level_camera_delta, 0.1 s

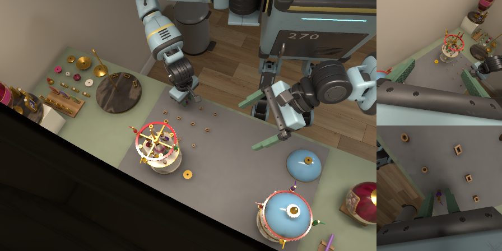R -101 1015 568, 0 100 0, -67 0 -75, 28. L 94 685 304, -75 64 -16, -20 0 98, 110. Base. Camera 1051, -9 91 41, 100 9 0

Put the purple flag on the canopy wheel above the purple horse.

R500503500500500500500 L500500500 B500500500
